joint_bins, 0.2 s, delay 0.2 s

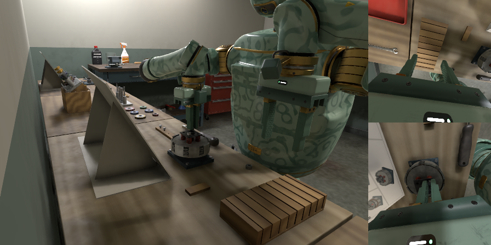R joints 92 27 -75 127 -137 128 136, 372 -73 103, 0 2 -100, -99 -12 0, 9. L joints 120 64 -88 132 148 -120 -70, 384 255 178, 1 0 -100, 0 -100 0, 60. Torso joints 234. Base. Camera 764 516 342, -50 -81 -31, -86 52 2

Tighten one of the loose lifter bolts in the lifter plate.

135 129 121 129 137 118 88 50 128 128 128 128 128 128 128 139 128 128 128 128
